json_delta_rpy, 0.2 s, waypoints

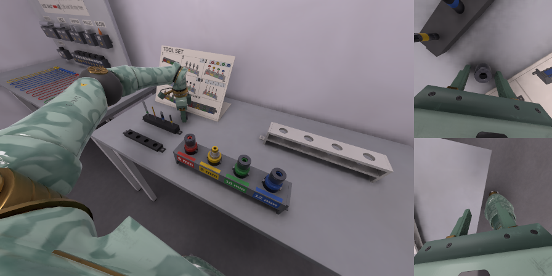R 314 -402 1053, 0 0 -100, -92 -40 0, 55. L 615 419 879, 1 0 -100, 80 59 0, 55. Base. Head 28 46. Camera 163 39 1311, 61 33 -72, 48 -88 0

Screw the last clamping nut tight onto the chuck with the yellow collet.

{"right": {"position": {"x": 0.0, "y": -0.1, "z": 0.0}}, "left": {"position": {"x": 0.3, "y": -0.2, "z": -2.5}, "rotation": {"roll": 0.0, "pitch": -0.1, "yaw": 0.0}}, "head": {"pan": -0.2, "tilt": 0.0}}
